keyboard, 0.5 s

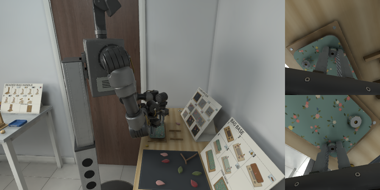R 57 671 1033, 0 100 0, 72 0 -70, 18. L 137 670 1197, 0 100 0, 72 0 -70, 18. Base. Camera 714, -1 34 94, 100 2 0

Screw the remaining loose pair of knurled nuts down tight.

R> e1 z15 L> e1 z15
